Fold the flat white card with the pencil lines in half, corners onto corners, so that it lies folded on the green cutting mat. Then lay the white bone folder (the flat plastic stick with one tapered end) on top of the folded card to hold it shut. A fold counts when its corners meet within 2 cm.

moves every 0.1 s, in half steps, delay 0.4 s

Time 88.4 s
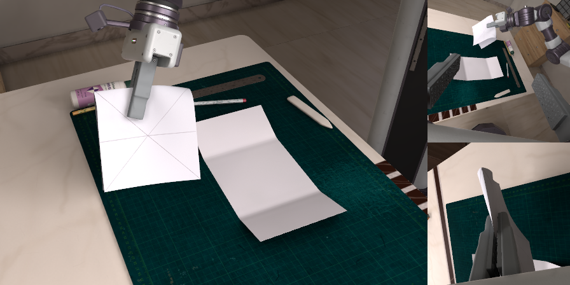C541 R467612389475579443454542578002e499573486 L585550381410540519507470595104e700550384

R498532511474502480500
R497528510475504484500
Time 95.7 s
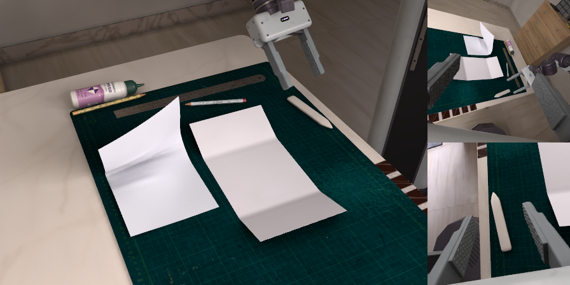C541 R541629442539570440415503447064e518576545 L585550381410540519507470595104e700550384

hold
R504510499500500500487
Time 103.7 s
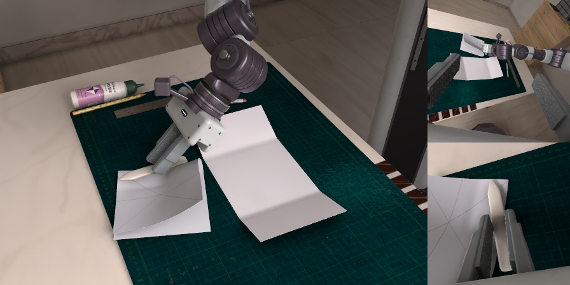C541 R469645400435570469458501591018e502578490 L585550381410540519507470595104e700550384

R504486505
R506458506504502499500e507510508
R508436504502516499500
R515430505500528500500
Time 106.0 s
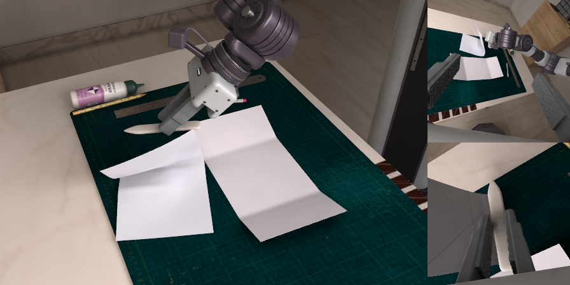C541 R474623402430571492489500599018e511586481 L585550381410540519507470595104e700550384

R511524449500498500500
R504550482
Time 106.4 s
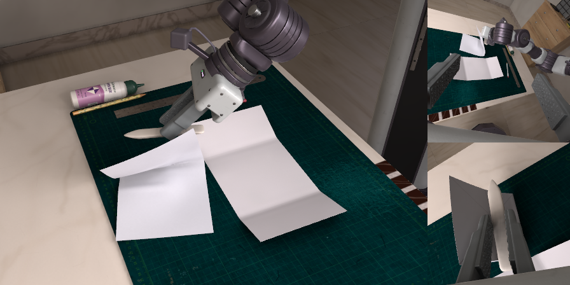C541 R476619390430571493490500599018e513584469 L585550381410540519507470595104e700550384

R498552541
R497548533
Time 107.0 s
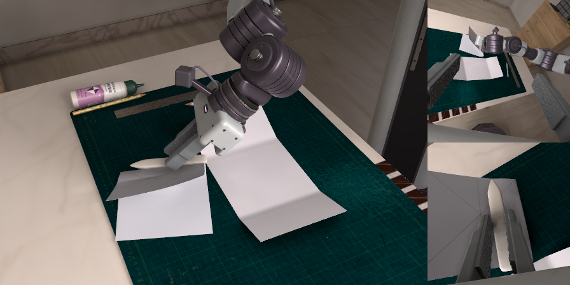C541 R476636394430571492489500599018e511584473 L585550381410540519507470595104e700550384

R503520503
R503518503
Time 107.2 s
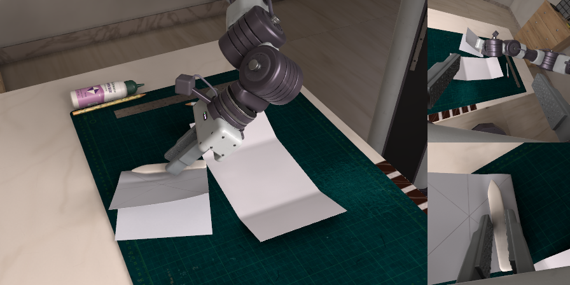C541 R476641396430571492489500599018e511584474 L585550381410540519507470595104e700550384

R503510501
hold
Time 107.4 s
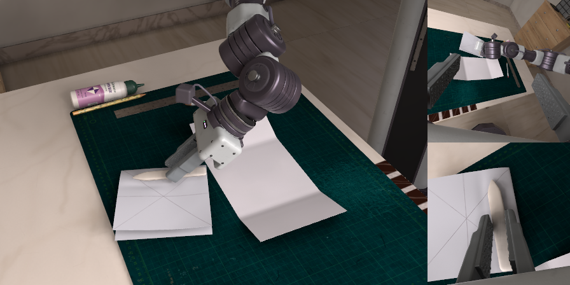C541 R476644396430571492489500599018e511584473 L585550381410540519507470595104e700550384

R501510502
hold
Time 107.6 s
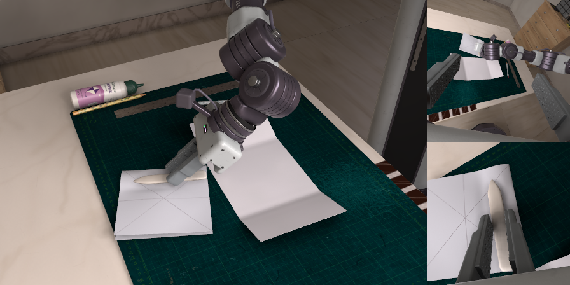C541 R476645396429570492489500599018e511583473 L585550381410540519507470595104e700550384

hold
hold
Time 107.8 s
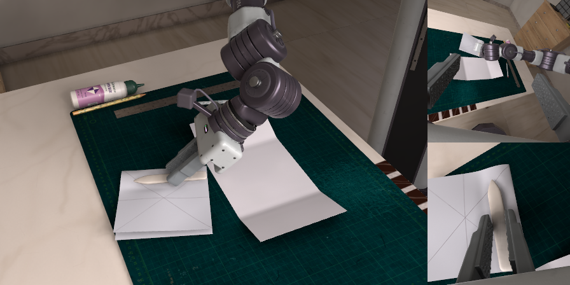C541 R476645396429570492489500599018e511583473 L585550381410540519507470595104e700550384

hold
hold
hold
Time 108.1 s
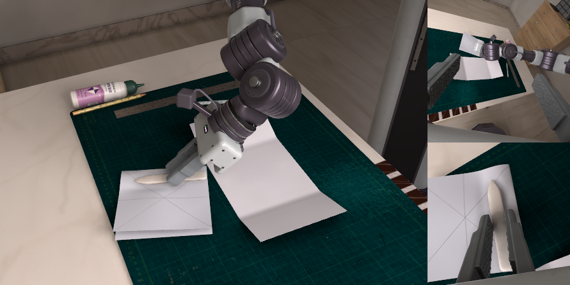C541 R476645396429570492489500599018e511583473 L585550381410540519507470595104e700550384

R502484506500504500500
R501454508500506500500
R496418508500506500500
R496406501
R494418466
R491446429
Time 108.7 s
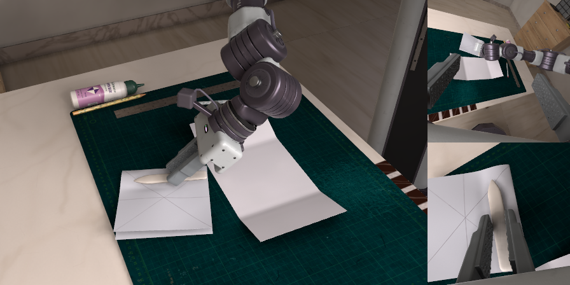C541 R476643396429570493490500600018e511584474 L585550381410540519507470595104e700550384

R495492410
R501534415
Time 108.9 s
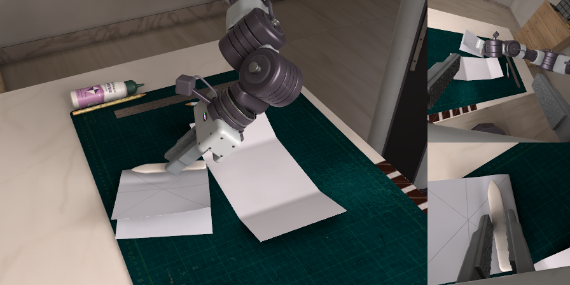C541 R476637396429571494492500600018e511584474 L585550381410540519507470595104e700550384

R503554439
R503556461497498499500
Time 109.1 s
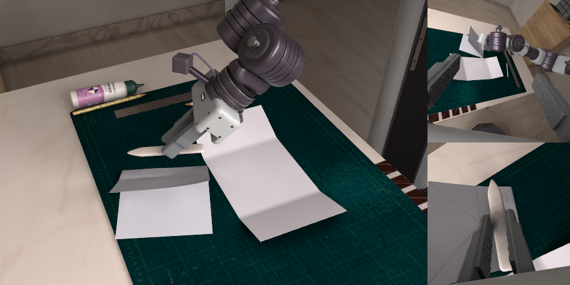C541 R475628394430571494492500600018e512584472 L585550381410540519507470595104e700550384

R503554480
R502548489
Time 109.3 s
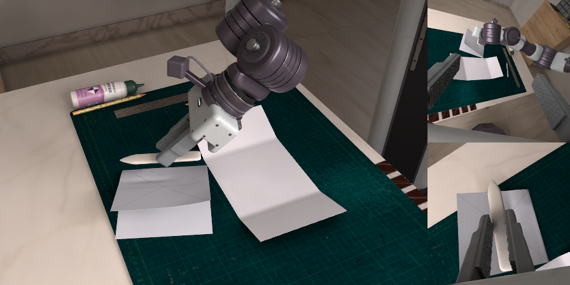C541 R474628382429571496493499600018e515578457 L585550381410540519507470595104e700550384

R503540497
R502528499
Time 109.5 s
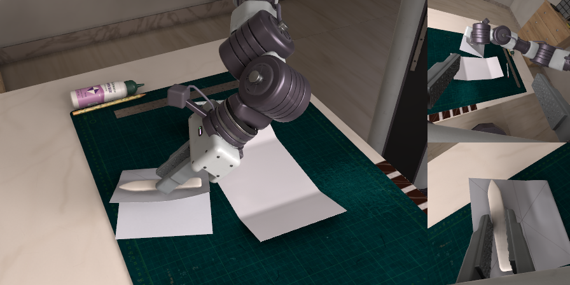C541 R475634376429570496493499600018e518577452 L585550381410540519507470595104e700550384

R501514502
hold
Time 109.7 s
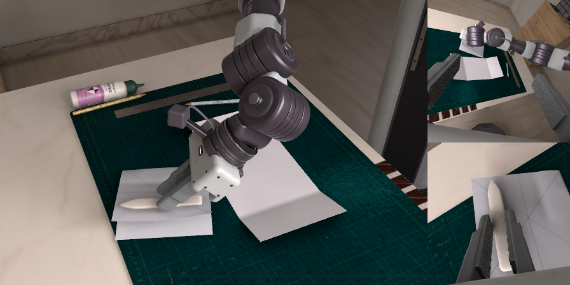C541 R475638374429571495492500600018e519576450 L585550381410540519507470595104e700550384

hold
hold
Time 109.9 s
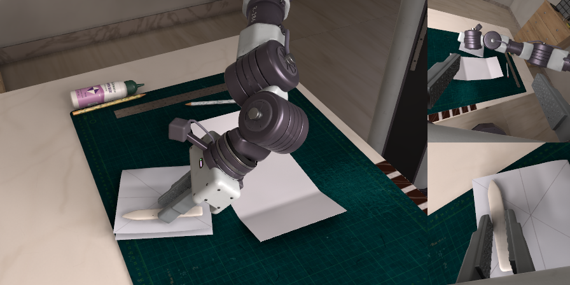C541 R475644373430571495492500600018e521576448 L585550381410540519507470595104e700550384

hold
hold
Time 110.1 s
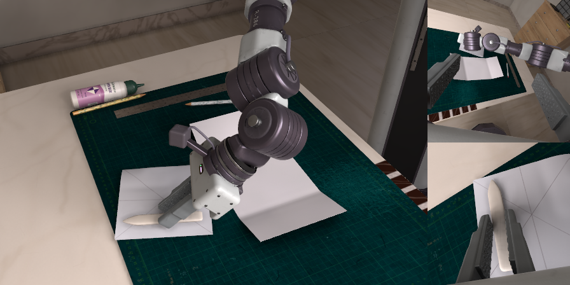C541 R475645373429571495492500600018e521576448 L585550381410540519507470595104e700550384

R501498504
hold
hold
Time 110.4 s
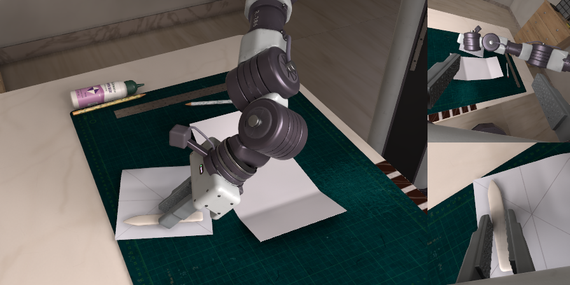C541 R475645373430571494492500600018e521577448 L585550381410540519507470595104e700550384

hold
R501498504500500500510
R503498503500500500507
hold
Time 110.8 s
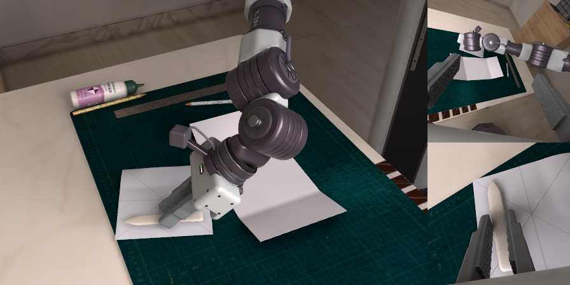C541 R475645374430571494492500600018e521577448 L585550381410540519507470595104e700550384

hold
R501496502500500500509
R503494501
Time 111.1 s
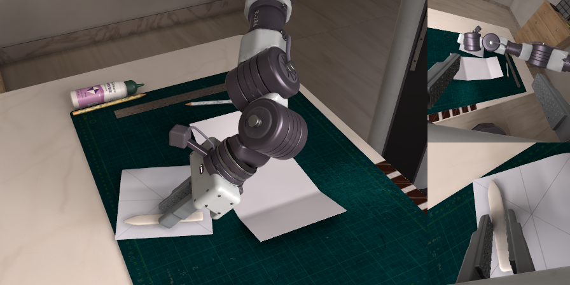C541 R475645374430571494492500600018e521577448 L585550381410540519507470595104e700550384

R503488503500500500512
R503482503
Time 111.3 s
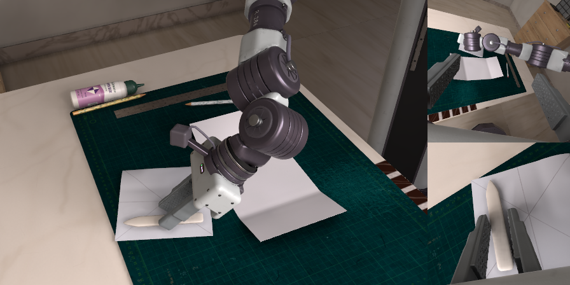C541 R475645374430571494492500600025e521577448 L585550381410540519507470595104e700550384

R501470504500500500505
R501456502
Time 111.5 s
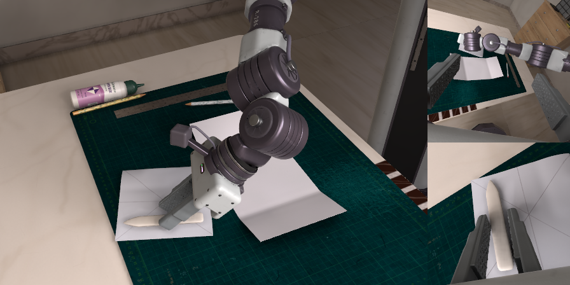C541 R475645374430571494492500600028e521577448 L585550381410540519507470595104e700550384

R508442504500500500519
R520428503
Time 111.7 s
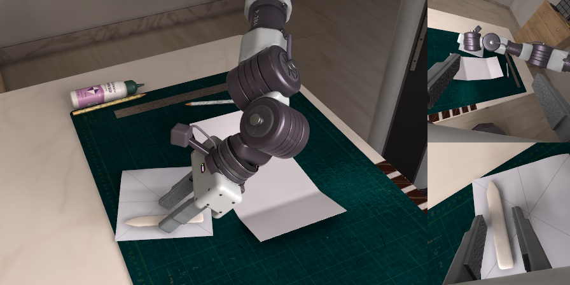C541 R475644374430571495492500600037e521577449 L585550381410540519507470595104e700550384

R534424505500502500540
R547430506500502500534
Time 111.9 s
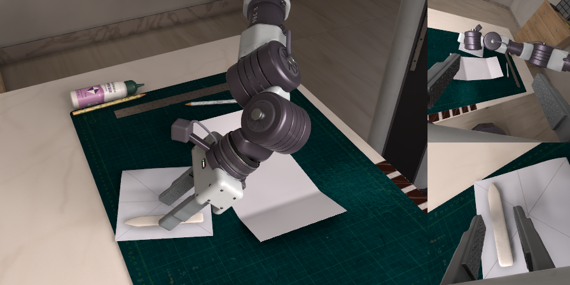C541 R476641374430571494492500600042e520577449 L585550381410540519507470595104e700550384

R549444506501500502540
R543458506
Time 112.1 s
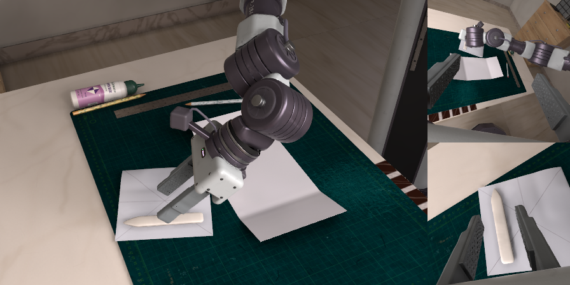C541 R476636374430571494492500600047e518576451 L585550381410540519507470595104e700550384

R527472505
R513486502
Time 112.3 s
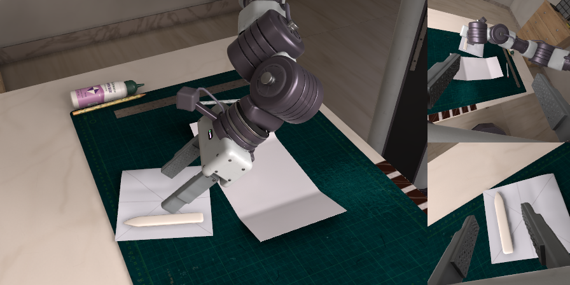C541 R480626374430571494492500600068e518578452 L585550381410540519507470595104e700550384

hold
hold
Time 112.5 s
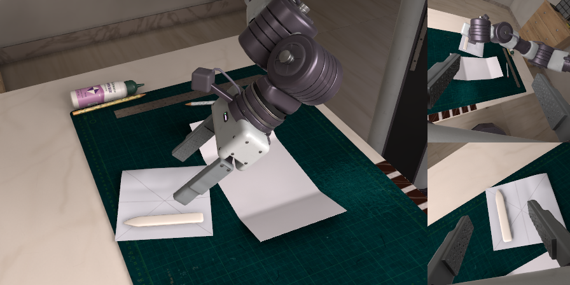C541 R485620375429570494492500600086e519579453 L585550381410540519507470595104e700550384

hold
hold
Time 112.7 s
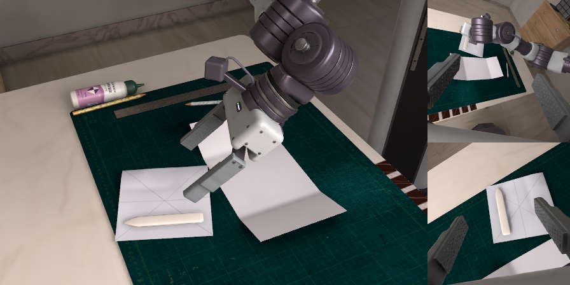C541 R488618375429570494492500600100e520579453 L585550381410540519507470595104e700550384

hold
hold
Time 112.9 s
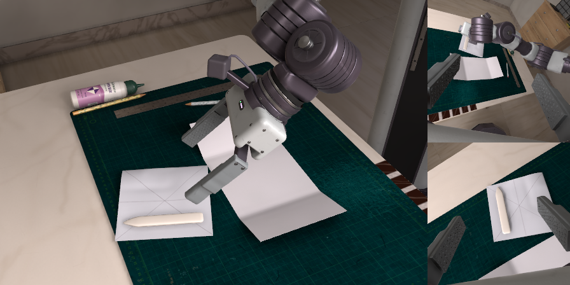C541 R488618375429570494492500600104e520579452 L585550381410540519507470595104e700550384

hold
hold
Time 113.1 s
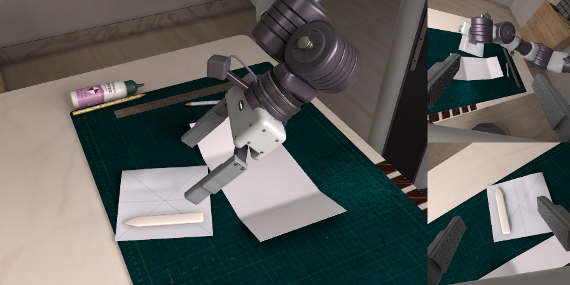C541 R488618375429570494492500600104e520579452 L585550381410540519507470595104e700550384

hold
hold
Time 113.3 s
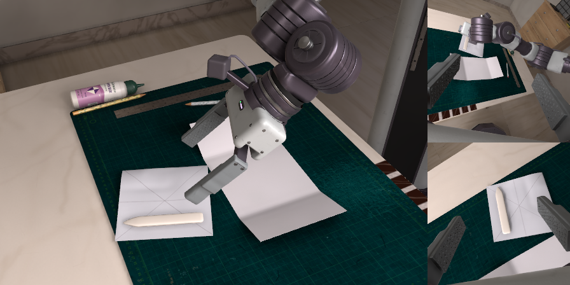C541 R488618375429570494492500600104e520579452 L585550381410540519507470595104e700550384

hold
hold
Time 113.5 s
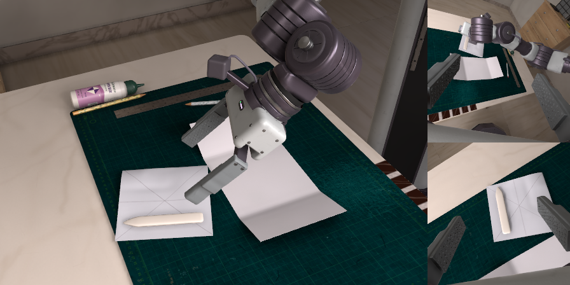C541 R488618375429570494492500600104e520579452 L585550381410540519507470595104e700550384

hold
hold
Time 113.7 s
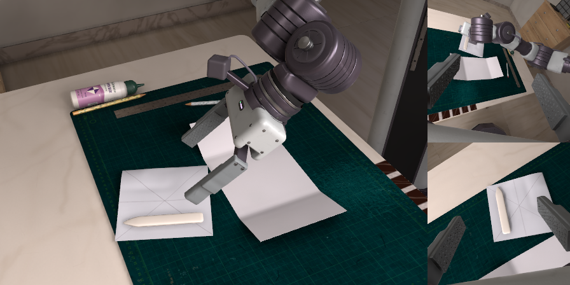C541 R488618375429570494492500600104e520579452 L585550381410540519507470595104e700550384

done
